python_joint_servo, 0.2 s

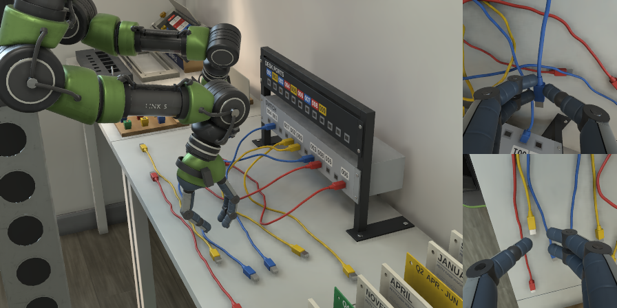R joints -4 -30 107 1 -106 5, 219 -213 886, 18 -2 -98, 98 0 18, 18, tips 0 -18 145, 12 17 147, -12 17 147. L joints -26 -10 95 -28 -103 -48, 373 131 905, 14 -9 -99, -27 95 -13, 7, tips 0 12 144, 12 -11 146, -12 -13 147. Torso joints 834. Base. Camera -114 -1194 1527, 32 84 -43, 93 -37 -3
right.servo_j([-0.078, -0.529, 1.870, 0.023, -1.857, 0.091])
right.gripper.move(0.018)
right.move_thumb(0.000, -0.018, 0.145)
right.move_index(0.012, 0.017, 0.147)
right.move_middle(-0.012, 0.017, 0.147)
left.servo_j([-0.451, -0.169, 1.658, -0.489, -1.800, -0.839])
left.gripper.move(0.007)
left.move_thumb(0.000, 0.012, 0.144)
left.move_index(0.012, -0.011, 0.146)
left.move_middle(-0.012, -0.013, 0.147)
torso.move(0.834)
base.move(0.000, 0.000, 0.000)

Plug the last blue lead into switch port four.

right.move_thumb(0.000, -0.018, 0.146)
right.move_middle(-0.012, 0.018, 0.147)
left.servo_j([-0.498, -0.110, 1.599, -0.513, -1.720, -0.963])
left.gripper.move(0.000)
left.move_thumb(0.000, -0.003, 0.136)
left.move_index(0.012, 0.002, 0.140)
left.move_middle(-0.012, 0.003, 0.140)
